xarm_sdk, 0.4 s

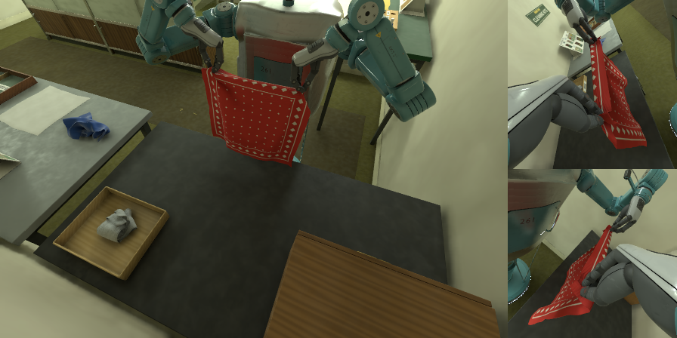R 350 -146 398, 0 1 -100, 0 100 1, 0, tips 15 34 124, 21 48 125, 5 49 125. L 350 142 398, -1 0 -100, -41 91 0, 0, tips 15 -38 125, 21 -52 126, 4 -44 124. Base. Camera 945 238 781, -55 -23 -80, -38 92 0
right.set_servo_cartesian([349.5, -145.8, 397.9, 179.7, 0.2, -180.0])
right.set_gripper_position(0)
right.move_thumb(15.1, 33.6, 124.0)
right.move_index(20.7, 47.5, 124.7)
right.move_middle(4.7, 49.1, 125.4)
left.set_servo_cartesian([350.0, 141.7, 397.6, 180.0, -0.4, -156.1])
left.set_gripper_position(0)
left.move_thumb(14.7, -38.3, 124.6)
left.move_index(21.3, -51.8, 126.1)
left.move_middle(4.5, -44.5, 123.9)
base.move(0.0, 0.0, 0.0)

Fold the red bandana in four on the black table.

right.set_servo_cartesian([349.6, -146.0, 397.9, 179.7, 0.3, -180.0])
right.move_thumb(16.5, 45.1, 120.0)
right.move_index(19.7, 38.2, 120.6)
right.move_middle(4.9, 44.4, 122.4)
left.set_servo_cartesian([349.9, 141.8, 397.6, 180.0, -0.4, -156.1])
left.move_thumb(16.2, -47.1, 121.9)
left.move_index(20.2, -43.3, 123.0)
left.move_middle(4.7, -44.4, 123.6)
base.move(0.2, 0.0, 0.0)
